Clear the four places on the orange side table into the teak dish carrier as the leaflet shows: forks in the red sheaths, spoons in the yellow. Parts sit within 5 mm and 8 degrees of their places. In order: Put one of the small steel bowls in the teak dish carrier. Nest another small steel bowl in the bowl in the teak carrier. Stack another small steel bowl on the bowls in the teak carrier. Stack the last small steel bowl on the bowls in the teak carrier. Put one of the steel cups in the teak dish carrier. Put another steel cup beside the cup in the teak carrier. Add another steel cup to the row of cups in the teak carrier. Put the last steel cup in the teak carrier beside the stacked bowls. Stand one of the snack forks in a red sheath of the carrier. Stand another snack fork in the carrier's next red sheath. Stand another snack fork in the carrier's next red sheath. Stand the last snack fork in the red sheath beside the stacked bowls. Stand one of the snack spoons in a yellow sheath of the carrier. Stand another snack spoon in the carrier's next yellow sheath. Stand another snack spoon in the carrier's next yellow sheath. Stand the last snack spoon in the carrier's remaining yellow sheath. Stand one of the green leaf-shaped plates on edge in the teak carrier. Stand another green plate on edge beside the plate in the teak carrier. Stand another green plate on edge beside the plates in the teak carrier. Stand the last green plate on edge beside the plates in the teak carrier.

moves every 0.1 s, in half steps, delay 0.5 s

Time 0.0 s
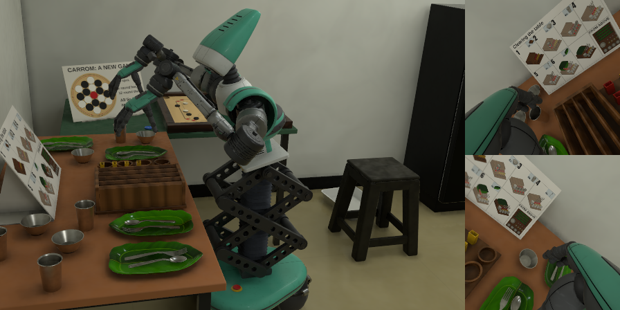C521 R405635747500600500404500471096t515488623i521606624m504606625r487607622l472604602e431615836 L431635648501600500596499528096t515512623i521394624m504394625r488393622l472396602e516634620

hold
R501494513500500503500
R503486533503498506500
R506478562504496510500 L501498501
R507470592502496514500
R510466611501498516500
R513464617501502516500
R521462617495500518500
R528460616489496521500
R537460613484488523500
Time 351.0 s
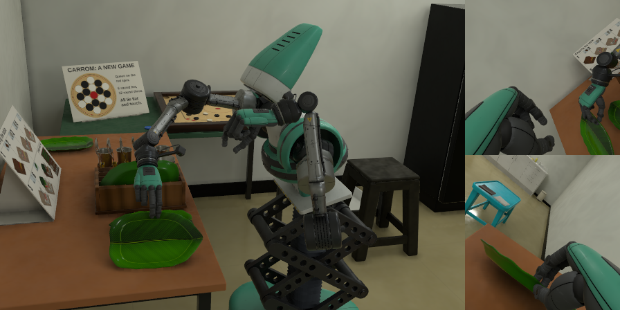C521 R455674584504597475523475406000t515540623i523553625m506552625r490541557l478540552e472617696 L506616570453588496588547507008t515470625i515437626m507456574r490460566l479461559e567663546

R486408582517460528500
R486416582520456528500
R482426580522452529500
R480436576520450528500
R480446573519448526500
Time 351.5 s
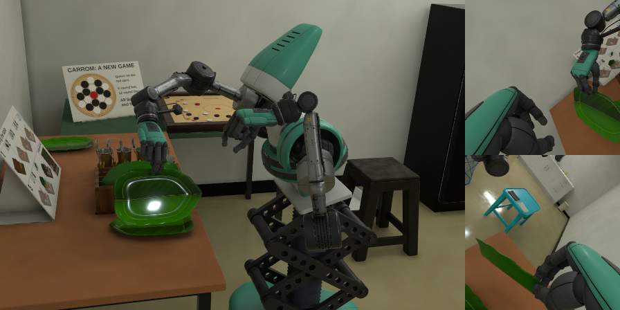C521 R453645598492598482549488414000t515540623i523553625m507553625r490542556l478541551e476602703 L506616570453588496588547507008t515470625i515437626m507456574r490460566l479461559e566663546

R481452567519448523500
R482460563518448522500
R482468557516446520500t499509496i499495498m499490494e517482486
R481472556516446520500e517482492
R483474552515446519500e514486498
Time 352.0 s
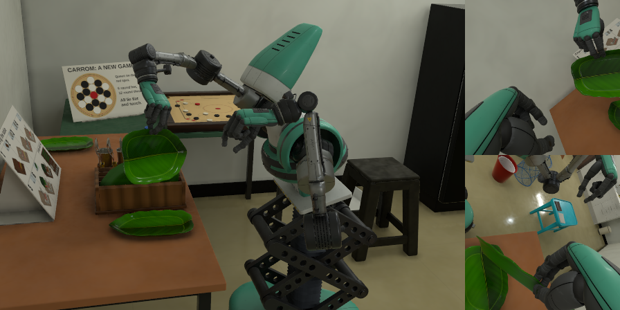C521 R448623620472596491579517441000t515540623i523553625m507553625r490543556l478541551e480594704 L506616570453588496588547507008t515470625i515437626m507456574r490460566l479461559e566663546

R483480549514444517500
R481484545511444517500
R482486542509442516500
R483488540508442514500e508484523
R485490536505442512500e510482529
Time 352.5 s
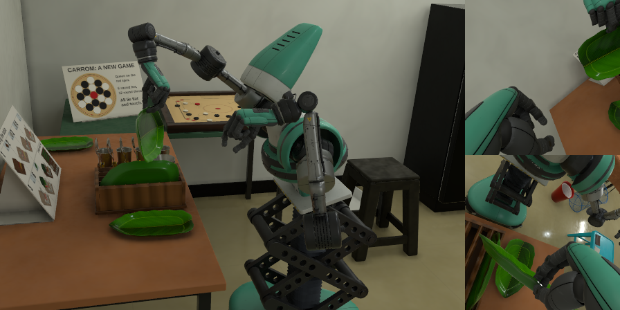C521 R442612637459590487591540489000t515539623i523553624m508552625r490543556l478541551e485589702 L506616570453588496588547507008t515470625i515437626m507456574r490460566l479461559e566663546

R485494533505442509500
R485496531505442509500
R485502528503442509500t499510497i500496499
R485502525501442507500
R487506521503442506500
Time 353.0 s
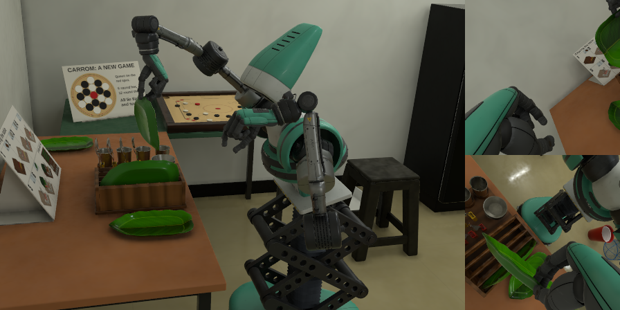C521 R437607648457586472576551540000t515539623i523553624m508551624r490543556l478541551e486586707 L506616570453588496588547507008t515470625i515437626m507456574r490460566l479461559e567663546

R487510515501442504500
R485516511499442501500
R487524507500442500500
R490538498499442499500e488516517
R492554488497444497500
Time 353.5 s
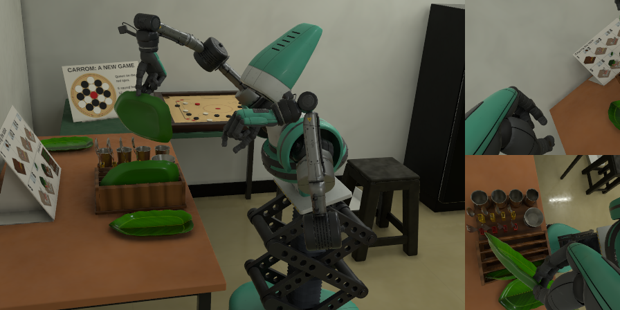C521 R433607655472585455540553574000t515539623i524553625m508551624r490543556l478541551e486585716 L506616570453588496588547507008t515470625i515437626m507456574r490460566l479461559e566663546

R496578481499460499500m497490494
R502594476499476499500
R504582480
R502556490500498500500t501510497m501493496
R501528499
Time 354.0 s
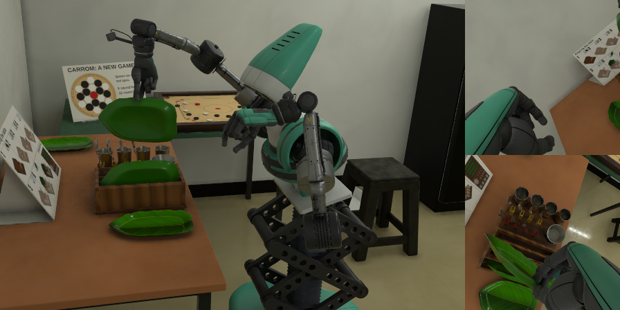C521 R430614657501585447495553584000t515539623i524553625m508551624r490543556l478541551e482588722 L506616570453588496588547507008t515470625i515437626m507456574r490460566l479461559e567663546

hold
hold
hold
hold
hold
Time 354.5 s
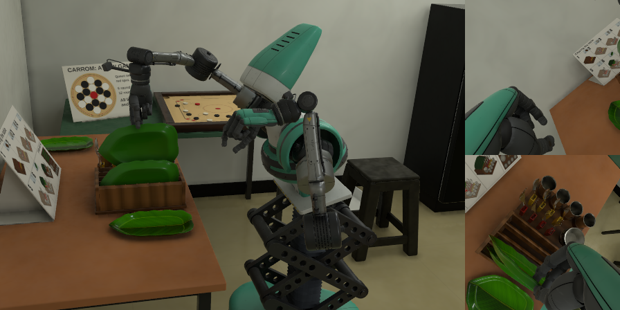C521 R431635652514584448478554581000t514539624i524553625m503550624r490543556l478541551e477596726 L506616570453588496588547507008t515470625i515437626m507456574r490460566l479461559e567662546

R501498501
hold
hold
R503510497499498501500
R504524493500496503500t500510496
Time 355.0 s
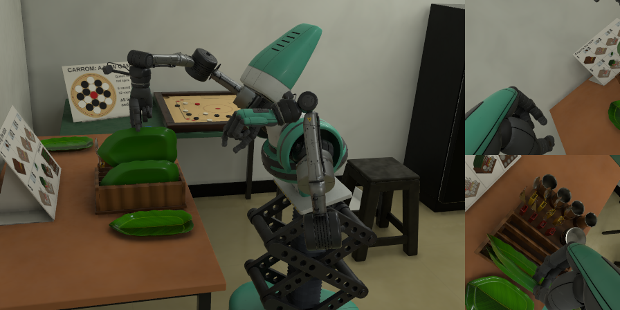C521 R431636653514584448478554581000t514539624i524553625m505551624r490543556l478541551e477596726 L506616570453588496588547507008t515470625i515437626m507456574r490460566l479461559e567662546

R503534497503498503500e498502504
R501538504507500502500
R498538515514500503500
R496538520521498505500
R497536514522500506500
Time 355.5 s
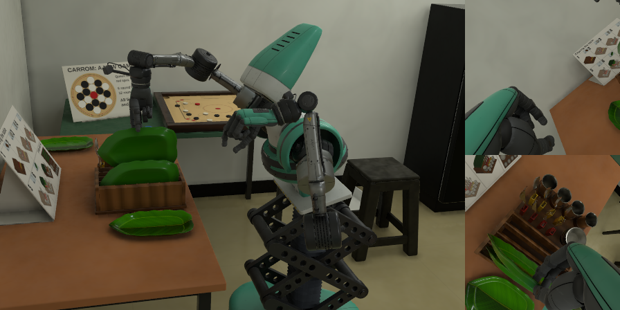C521 R431638652514584447477554581000t514539624i524553625m505551624r490543556l478541551e476597727 L506616570453588496588547507008t515470625i515437626m507456574r490460566l479461559e567663546

R500538506521500505500
R501538501517500503500
R500532500514500503500
R500520500
Rt499509497m500491494
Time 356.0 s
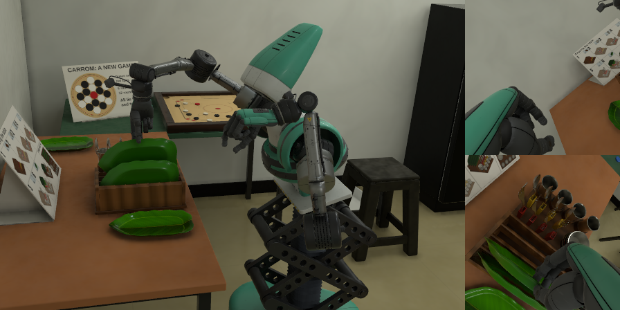C521 R431647655512589456475545585000t514539623i524553625m505551624r490543556l478541551e476598727 L506616570453588496588547507008t515470625i515437626m507456574r490460566l479461559e567663546

R501498501
hold
R501498501
R504506502
R507516502
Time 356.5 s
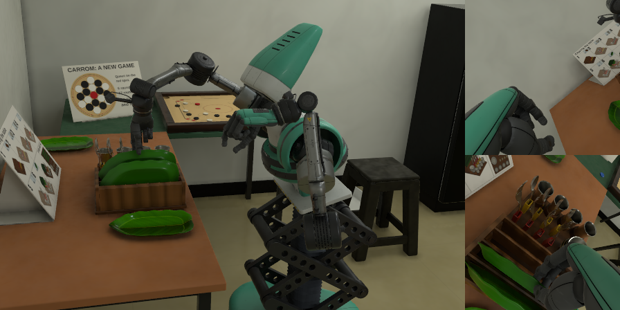C521 R430656656508595469473532591000t514539623i524553625m505552624r490543556l478541551e475599722 L506616570453588496588547507008t515470625i515437626m507456574r490460566l479461559e567663546

R507522502
R503520500
R500512500
hold
hold
R501500501t500507498i499496498m501493496
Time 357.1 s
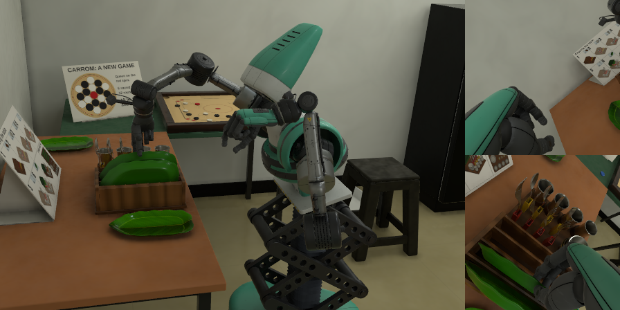C521 R431658656508595469473532591000t514539623i524553625m504552624r490543556l478541551e475600723 L506616570453588496588547507008t515470625i515437626m507456574r490460566l479461559e567663546

Rt500502500i500499500m500498499
Rt500499500i500501500m500501500
Rt500499500i500501500
Rt500498500i500502500m499502500
Rt500498500i500503500m499502500
Rt500494500i500508500m499507500r500499501l500499501
Rt501492500m501508500r500499502l500499504
Rt501493500r500498506l500499503
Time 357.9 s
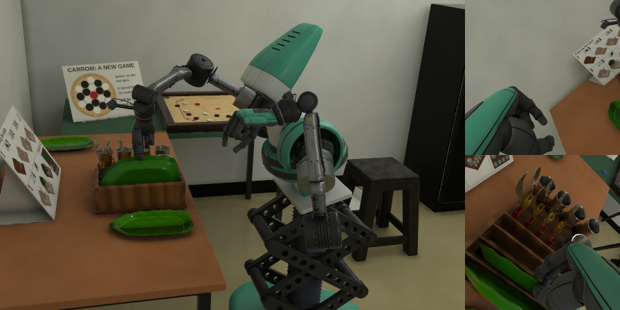C521 R431661656508595469473532591001t514538624i524554625m505553625r490543556l478541551e474601723 L506616570453588496588547507008t515470625i515437626m507456574r490460566l479461559e567663546

Rt501497500i500502500m502504501r500499504l501499505
R500494500t500501501i500501500r500499507l501500503
R500478500l500500503
R501460499499500499500r500499503l500500502
R502450493492504497500r500500502e510484502
R501450483482506495500e508488506
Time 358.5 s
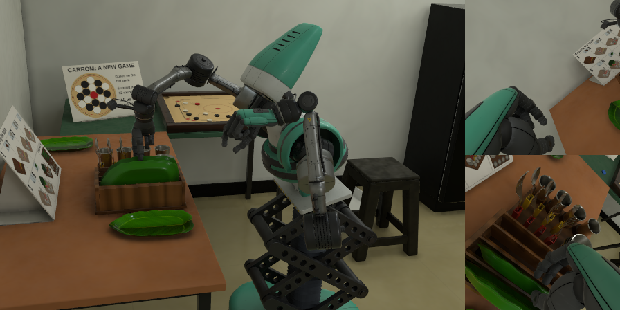C521 R431662656508595469473532591018t515529624i524562625m505561624r490542559l478540554e474601723 L506616570453588496588547507008t515470625i515437626m507456574r490460566l479461559e566663546

R501462472466510490500l501500501e501502518
R500472462455516487500
R499472457448520483500
R502468455447520481500l500499501
R504462458446520480500
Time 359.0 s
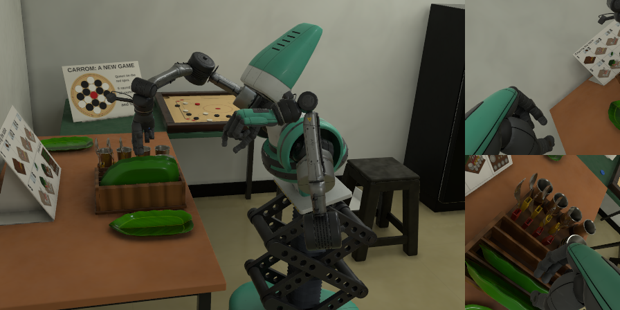C521 R432654655509594466475535590018t515530625i524563625m506563625r490540565l478540558e475599723 L506616570453588496588547507008t515470625i515437626m507456574r490460566l479461559e566663546

R504456461447520478500
R503452465447520475500
R504450466450520473500e496526531
R504448472450520470500e496522528
R505444476450518470500e496528531
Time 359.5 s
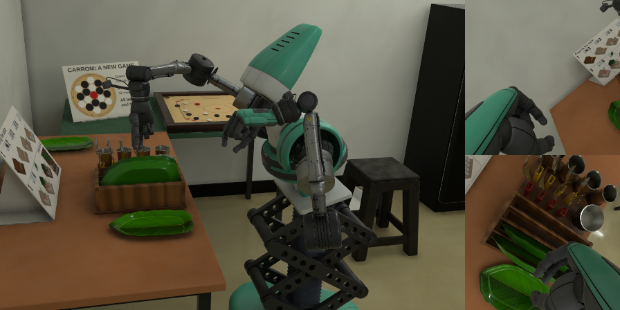C521 R432645643512572431494570571018t515530625i524563625m506563625r490541566l479540559e474602729 L506616570453588496588547507008t515470625i515437626m507456574r490460566l479461559e567662546

R503440483452518469500
R502442487453518464500
R502442493455516463500
R503442497456514462500
R503440503458514460500
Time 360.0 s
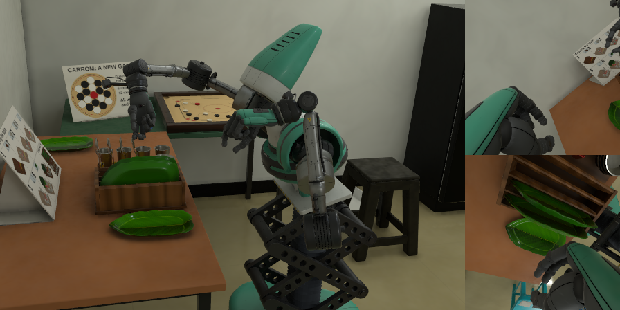C521 R433631632508529405524592530018t515530625i524563625m506563625r490541566l478539560e472609737 L506616570453588496588547507008t515470625i515437626m507456574r490460566l479461559e566663546

R501442507459514459500
R501446513461512458500
R499450520461510455500
R498452524462510453500
R498456527465508453500e510534529
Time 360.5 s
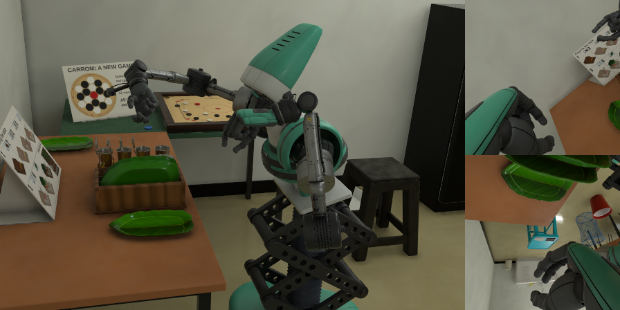C521 R434612628492484402558579482018t515530625i524563625m506563625r490541566l478539560e472620746 L506616570453588496588547507008t515470625i515437626m507456574r490460566l479461559e567663546

R499462531465506453500e510534526
R497466535465506451500
R496470539469506449500
R496478542471504448500
R498482545471502448500
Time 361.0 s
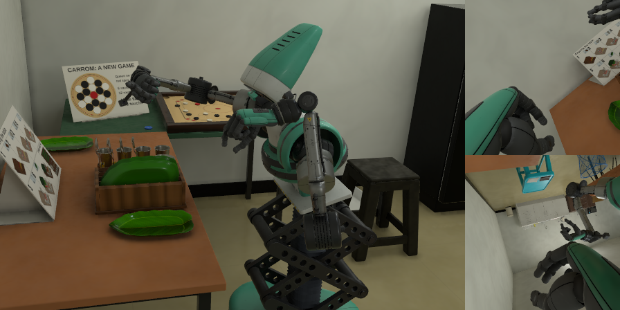C521 R433597631470461413578543454018t515530625i524563625m506563625r490541566l478539560e473628752 L506616570453588496588547507008t515470625i515437626m507456574r490460566l479461559e567663546

R498488548474502448500
R500494550475502447500
R500500552477502445500
R501506554479502445500
R502510558482502446500
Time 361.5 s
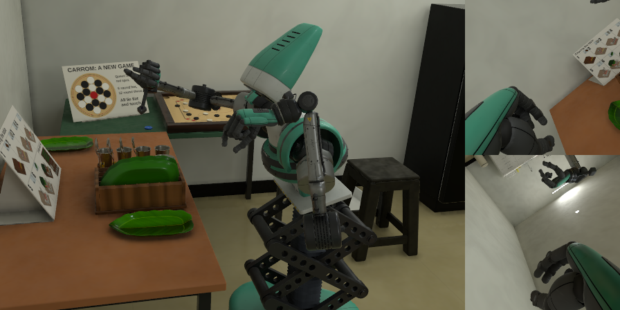C521 R431588642445458428582488444018t515530625i524563625m506563625r490541566l478539560e477638759 L506616570453588496588547507008t515470625i515437626m507456574r490460566l479461559e566663546

R506518560484502444500
R509524563485502443500
R513530567488504443500
R517534569492506442500
R523540574498508442500e558506545
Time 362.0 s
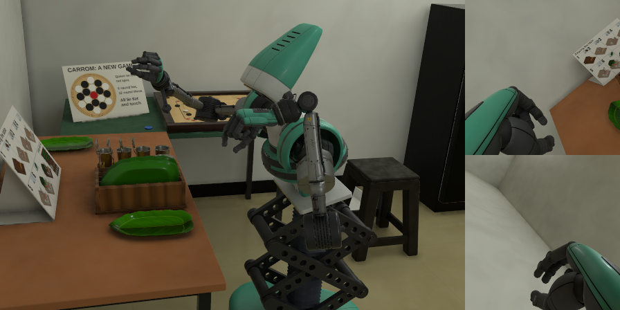C521 R430587656426477437561438451018t515530625i524563625m506563625r490541566l478539560e483651766 L506616570453588496588547507008t515470625i515437626m507456574r490460566l479461559e566663546

R528544577501510442500e567488555
R534546580505514444500e570484552
R538546582508516444500e560496535
R546544588512520445500e545510516
R553538593513522447500
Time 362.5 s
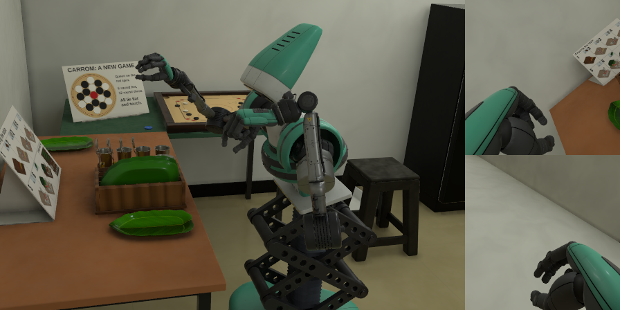C521 R432595674421513440517411458018t515530625i524563625m506563625r490541566l478539560e495663772 L506616570453588496588547507008t515470625i515437626m507456574r490460566l479461559e566663546

R560528597516526450500
R566520597516526452500
R570506593516526458500
R569496583513526464500
R557490562511520474500
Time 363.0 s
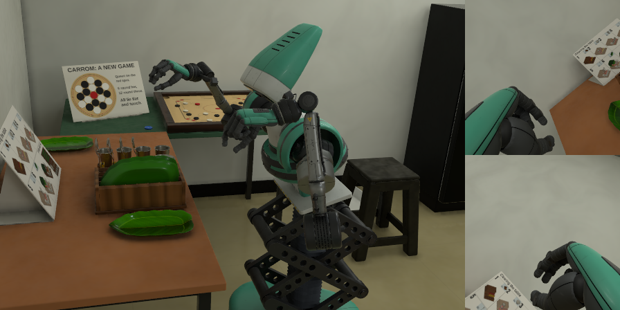C521 R441610697432555452464418455018t515530625i524563625m506563625r490541566l478539560e511664782 L506616570453588496588547507008t515470625i515437626m507456574r490460566l479461559e567663546

R541490541508512482500
R520492522
hold
R499498501501502499500
hold
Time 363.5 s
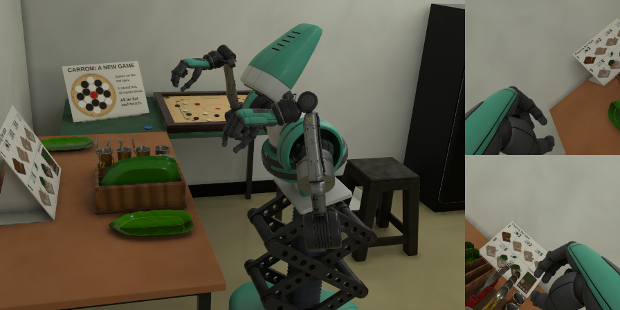C521 R460616723452584475426446460018t515530625i524563625m506563625r490541566l478539560e514661784 L506616570453588496588547507008t515470625i515437626m507456574r490460566l479461559e566663546

hold
hold
Lt500504501i500494502m499500505
Lt500517502i499480502m499496521
Lt500532501i505468501m497475543
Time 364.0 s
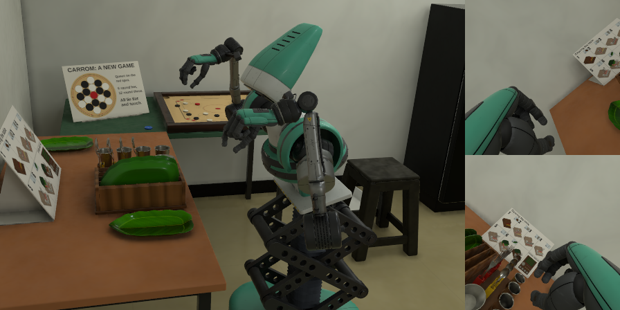C521 R465615729458588480420453463018t515530625i524563625m506563625r490541566l478539560e514658786 L506616570453588496588547507008t515470625i515437626m507456574r490460566l479461559e567663546

Lt500536498i505468498m499452545
Lt500527496i506477496m498443528
Li505489497m503463508
Lm502481499
Lm502493499
L499498501500502500500t501498501i501502500m501503500
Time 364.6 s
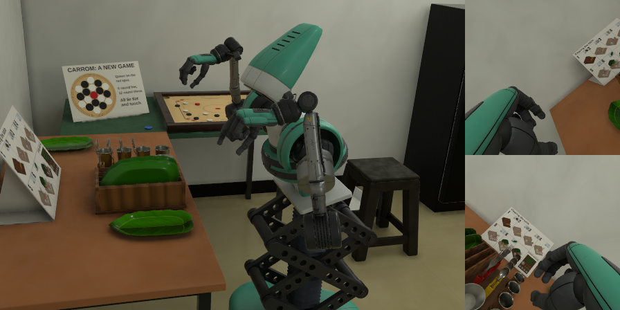C521 R465615729458589481419454463018t515530625i524563625m506563625r490541566l478539560e514657786 L506616570453588496588547507036t515486627i515417628m505452598r490460566l479461559e567663546

L484490507506510500500t501492501i501508500m500511500e512490495
L464482514510520502500t500489501i501510500m500512500e520478492
L437482532513532502500t500486501i500508499m500512500e515470489
L415484549513542502500i500508499m500512500
L414488561504544496500t500495499i500511500m500512500
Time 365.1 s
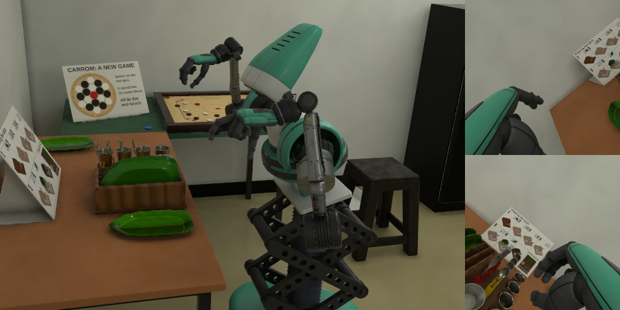C521 R465615729458589481420454463018t515530625i524563625m506563625r490541566l478539560e514657786 L506616570453588496588547507096t514512623i523397625m506395625r490460566l479461559e567663546

L428488561496540493500t500497498i500512500m500512500
L452490548493528493500t500492499i500512500m500512500
L472492532495518494500t500489500i500512500m500512500e581354517
L476490527493512493500t500488500i500512500m500505500e568346538
L466488537489514491500t500489500i500505500m500505500
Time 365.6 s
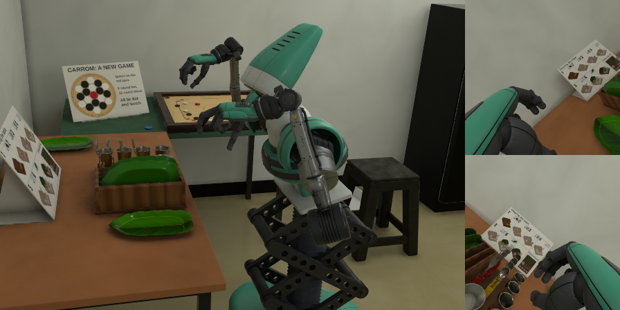C521 R465615729458589481420453463018t515530625i524563625m506563625r490541566l478539560e514657786 L493612578455588514588547491071t515497626i524409625m506412625r490460566l479461559e570655543

L460488545486516488500t500489500i500504500m500503500
L460488545488514490500t500500499m500502500
L467488538490510493500t500498499i500504499m500503499r500500498l500500499
L482492522496506496500t500497500i500501500m500501500r501500500l500500501
L495498510t500496501r500500501l500500501
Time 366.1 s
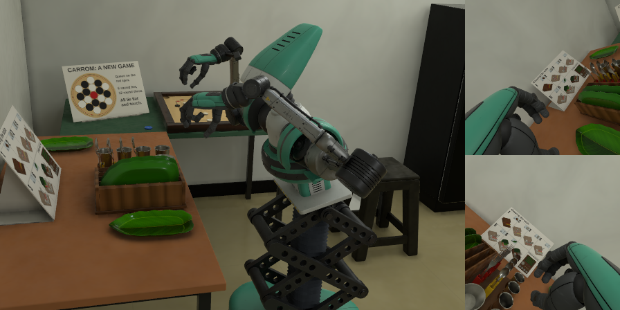C521 R465614729458589481420453463018t515530625i524563625m506563625r490541566l478539560e514657786 L482610589467593519587537467042t515486624i524429625m506429625r490460566l479461559e586616545

L501500501t500496501r500500501
Lt500498500i500501500m500501500l501500500
Li500499500m501500500
Li500499500m500499500
Li500499500m500499500 B501499498
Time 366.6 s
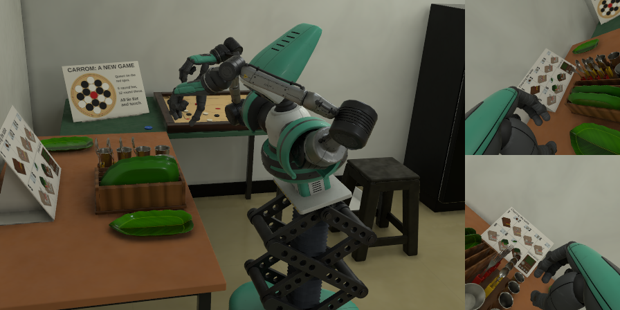C521 R465615729458589481419454463018t515530625i524563625m506563625r490541566l478539560e514657786 L473607599478597512585525455029t515477624i524433625m506433625r490460566l478461559e579593555

B505496490
B511492479
B517488469
B522484459
B527480450
B531477442
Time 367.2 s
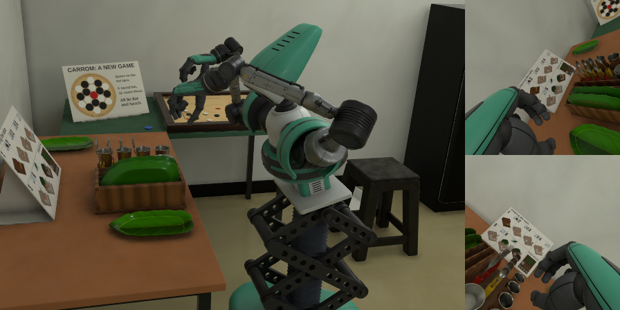C521 R465615729458589481419453463018t515530625i524563625m506563625r490541566l478539560e514657786 L473608599477597512585526455027t515474624i524432625m506432625r490460566l479461560e579593555

B534474435
B536471430
B539470426
B540469423
B540468423
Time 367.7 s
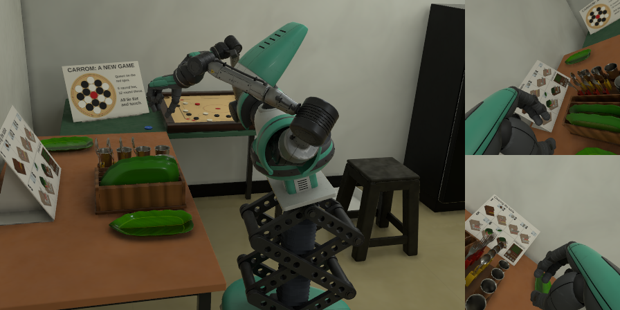C521 R462614747455589487415454474018t515530625i524563625m506563625r490541566l478539560e518657798 L453608618479597515579526444027t515474624i524432625m506432625r490460566l479461560e552594560

B539469425
B538470427
B536472431
B533475437
B529478444
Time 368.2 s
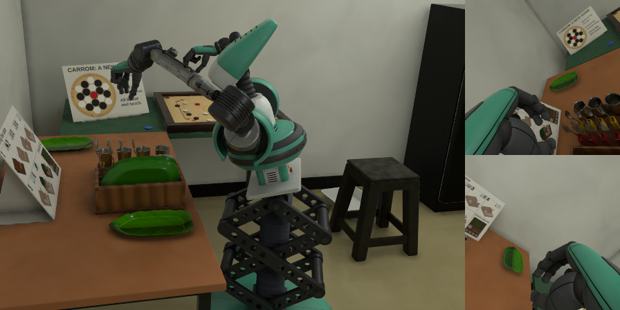C521 R463615787454589499411454498018t515530625i524563625m506563625r490541566l478539560e531657820 L419608664484597520561526425027t515474624i524432625m506432625r490460566l479461560e500593582

B525481452
B520485462
B515489472
B509494483
B504498493
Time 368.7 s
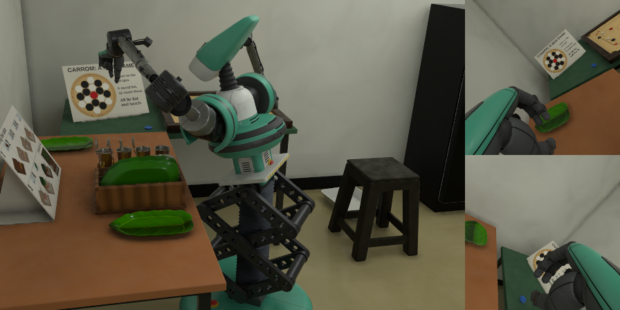C521 R474615824455589511414454521018t515530625i524563625m506563625r490541566l478539560e549657838 L400608718490597523539525411027t515474624i524432625m506432625r490460566l479461560e456593616

hold
hold
hold
hold
hold
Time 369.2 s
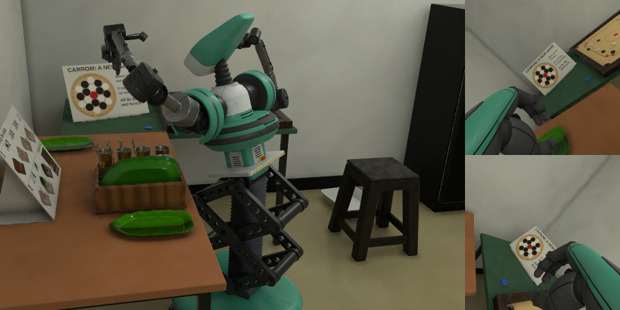C521 R484615841457589517417454532018t515530625i524563625m506563625r490541566l478539560e559657845 L396608745493597524527525407027t515474624i524432625m506432625r490460566l479461560e438593637

hold
L500498497501500501500
L497498491508496506500
L492498483517492512500
L479508468523488519500
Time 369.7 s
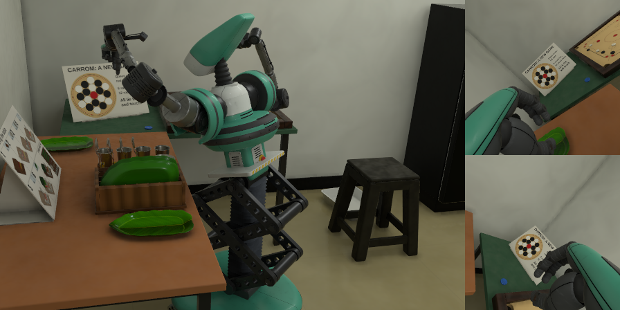C521 R484615841457589517418454532018t515530625i524563625m506563625r490541566l478539560e560657845 L396608745493597525527526407027t515474624i524432625m506432625r490460566l479461560e438593638

L468518456529486522500
L473520465523490516500e482614463
L481516479515494510500e485580484
L483514488510494507500e498550489
L483518488508494509500
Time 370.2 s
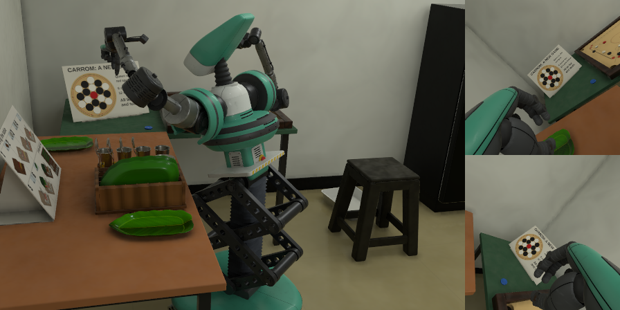C521 R484615841457589517418454532018t515530625i524563625m506563625r490541566l478539560e559657845 L395607743488594530528533410027t515474624i524432625m506432625r490460566l479461560e439598634

L475526479512494510500
L456540467519492512500
L439556461525490512500
L428568463526488511500
L420576470524490508500
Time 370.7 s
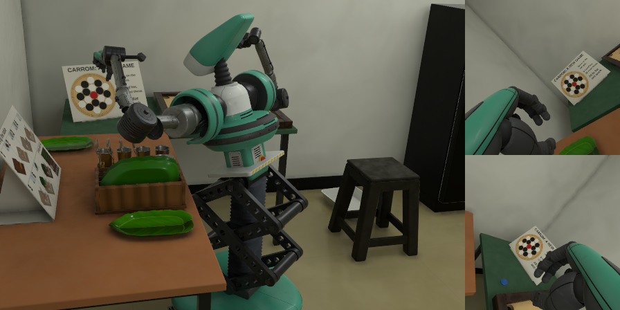C521 R484615841457589517418454532018t515530625i524563625m506563625r490541566l478539560e559657845 L388611736472584546530553421027t515474624i524432625m506432625r490460566l479461560e436622625

L419578480517492503500
L421580489511494500500
L421586500504496496500
L419590513499500493500
L418594527492502488500
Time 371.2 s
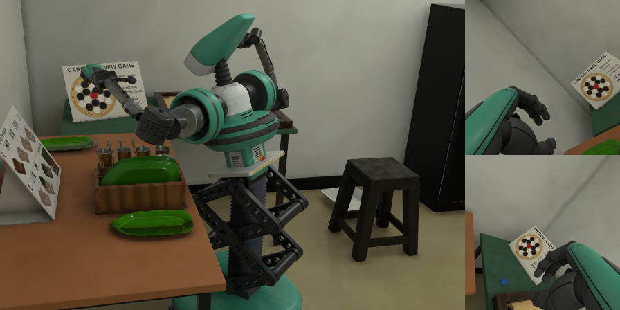C521 R484615841457589517418453532018t515530625i524563625m506563625r490541566l478539560e560657845 L372625728458569560529572437027t515474624i524432625m506432625r490460566l479461560e449625619

L422594540484504485500
L430594554477508484500
L438590569471510481500
L450586582465514480500
L463582592461516482500e417476616
